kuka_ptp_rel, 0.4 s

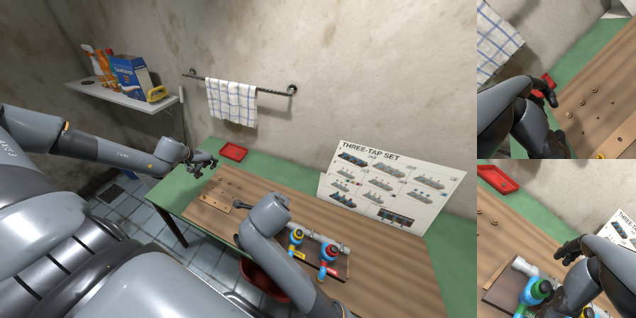R joints 20 8 -64 116 -14 -104 67, 410 73 179, 0 0 -100, 100 -2 0, 86, tips 16 -4 124, 28 98 125, 6 98 124, -13 40 67. L joints -9 117 -34 125 18 -11 85, 456 385 181, 1 0 -100, -99 16 -1, 22, tips 18 -20 108, 26 -73 109, 6 -44 75, -13 -40 66. Torso joints 744. Base. Camera 122 40 703, 63 35 -69, 48 -88 0

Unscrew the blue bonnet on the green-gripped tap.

R: PTP_REL {A1 -1.05, A2 -4.06, A3 -0.76, A4 -5.99, A5 -5.11, A6 -5.09, A7 10.59}
R: GRIP(59.7)
R: SET_thumb({thumb_x 0.0, thumb_y 13.7, thumb_z 0.1})
R: SET_index({index_x -1.1, index_y -13.5, index_z 0.2})
R: SET_middle({middle_x 0.0, middle_y -15.6, middle_z 0.0})
L: PTP_REL {A1 -0.09, A2 0.00, A3 0.13, A4 0.05, A5 0.12, A6 -0.08, A7 -0.10}
L: GRIP(21.8)
